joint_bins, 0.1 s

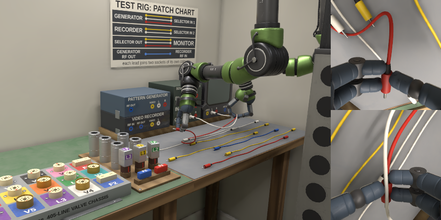R joints -24 -12 99 -7 -107 -17, 355 -101 70, 24 19 -95, 72 62 31, 4, tips 0 -10 126, 12 11 130, -12 11 130. L joints -5 -12 97 -28 -110 -34, 355 259 70, 16 9 -98, -77 63 -7, 4, tips 0 12 126, 12 -8 129, -12 -10 130. Torso joints 757. Base. Camera -471 1099 413, 72 -66 -21, -67 -74 3

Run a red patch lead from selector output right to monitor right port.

135 128 129 122 136 102 0 128 128 128 128 128 128 128 128 128 109 131 125 127 128 130 0 128 128 128 128 128 128 128 128 128 128 128 128 128
